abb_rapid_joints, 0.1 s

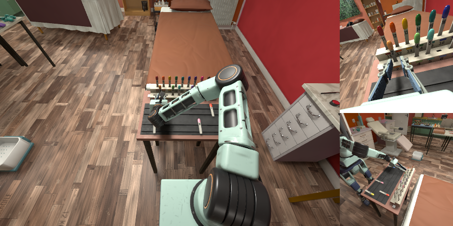R joints 17 82 53 116 15 -84 127, 627 195 61, 92 -1 -40, -1 -100 1, 27. Torso joints 437. Base. Camera -6 135 713, 61 0 -80, 0 -100 0
MoveAbsJ [17.4,82.3,53.0,115.8,14.7,-83.5,126.6], vmax, fine, tool0;
g_MoveTo 26.9;
Set_torso [437.3];
Set_base [0.0,0.0,0.0];

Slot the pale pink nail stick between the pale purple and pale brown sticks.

MoveAbsJ [23.0,77.3,57.7,121.5,26.2,-77.2,121.8], vmax, fine, tool0;
Set_base [0.1,0.0,0.0];
